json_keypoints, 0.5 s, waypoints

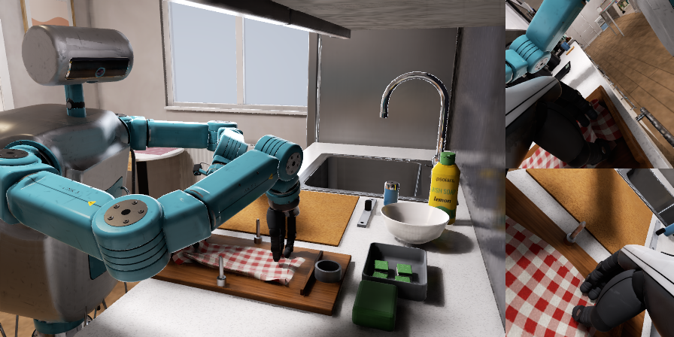R 557 -131 943, -6 -19 -98, 29 94 -20, 20, tips 15 29 124, 21 64 125, 4 64 125. L 380 -80 945, -8 -24 -97, 29 92 -25, 36, tips 15 -22 124, 21 -73 125, 4 -73 125. Base. Camera 558 -902 1322, -7 96 -26, 100 7 -1
{"right": {"points": [564.6, -108.6, 1060.3, 551.3, -150.2, 946.7, 563.0, -112.7, 938.7], "thumb": [15.0, 29.1, 123.9], "index": [20.9, 64.2, 125.3], "middle": [4.1, 64.3, 125.1]}, "left": {"points": [389.0, -51.4, 1061.4, 387.9, -54.1, 938.2, 371.9, -106.0, 952.2], "thumb": [15.3, -21.5, 124.1], "index": [21.4, -72.5, 125.4], "middle": [3.8, -72.6, 125.3]}, "base": [0.0, 0.0, 0.000]}

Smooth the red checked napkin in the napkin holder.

{"right": {"points": [579.3, -114.1, 1059.3, 566.7, -154.5, 945.2, 578.2, -116.9, 937.6], "thumb": [15.1, 29.7, 124.4], "index": [20.8, 65.1, 125.2], "middle": [4.1, 65.3, 125.0]}, "left": {"points": [387.6, -51.8, 1061.2, 388.0, -53.8, 937.8, 372.0, -106.7, 951.8], "thumb": [14.6, -21.2, 124.4], "index": [21.4, -72.6, 125.4], "middle": [3.9, -72.9, 125.2]}, "base": [-0.1, -0.3, 0.000]}
